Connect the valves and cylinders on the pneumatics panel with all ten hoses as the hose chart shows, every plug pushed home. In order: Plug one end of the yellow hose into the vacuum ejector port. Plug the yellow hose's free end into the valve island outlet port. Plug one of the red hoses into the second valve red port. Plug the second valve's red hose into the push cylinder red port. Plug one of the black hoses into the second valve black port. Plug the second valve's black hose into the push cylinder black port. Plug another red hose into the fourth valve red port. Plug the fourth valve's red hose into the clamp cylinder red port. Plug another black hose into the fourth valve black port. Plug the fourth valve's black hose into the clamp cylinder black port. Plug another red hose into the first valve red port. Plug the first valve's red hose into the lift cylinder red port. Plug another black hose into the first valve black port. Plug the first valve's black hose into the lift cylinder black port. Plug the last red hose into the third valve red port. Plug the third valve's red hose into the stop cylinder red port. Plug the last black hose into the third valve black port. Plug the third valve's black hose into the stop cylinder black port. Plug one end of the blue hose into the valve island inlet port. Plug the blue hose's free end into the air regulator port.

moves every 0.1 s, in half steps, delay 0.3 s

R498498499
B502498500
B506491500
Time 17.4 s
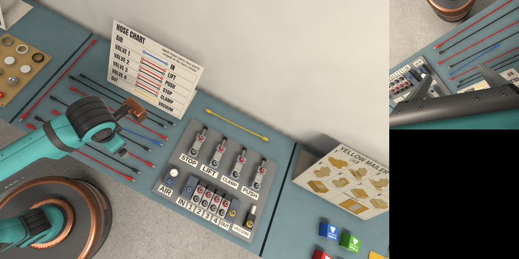C570 R462677286500600500426500567110

B512482500
B517473500
B523466499
B528459499
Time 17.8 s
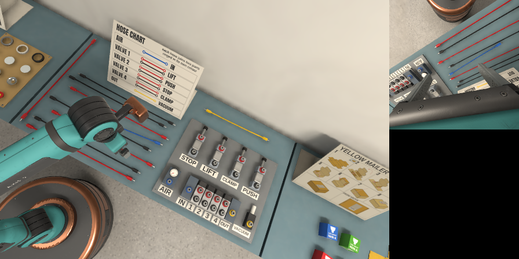C570 R464677286500600500426500567110

B532453499
B535448500
B537444500
B538442499
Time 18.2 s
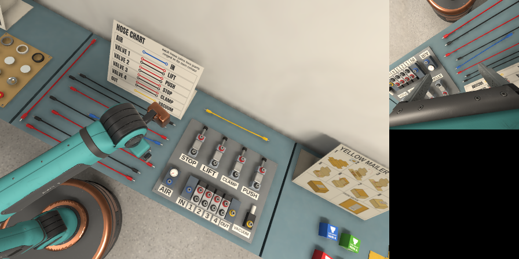C570 R483677284500600500426500567110

B538442499
B538443499
B537446499
B534450499
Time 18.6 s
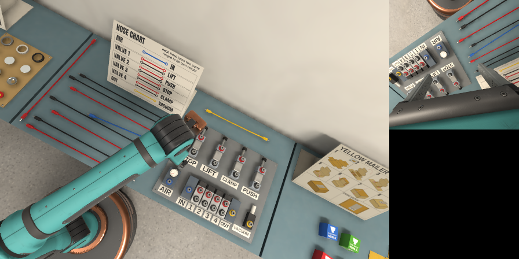C570 R511677279500600500426500567110

B530455500
B526461500
B521469499
B515477499
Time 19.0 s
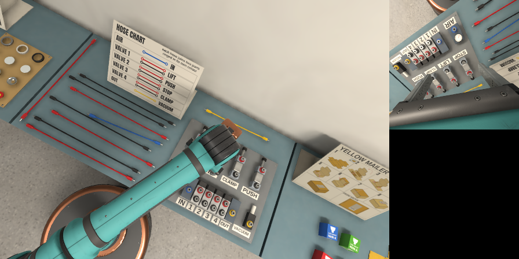C570 R541677274500600500426500568110

B509486500
hold
hold
hold
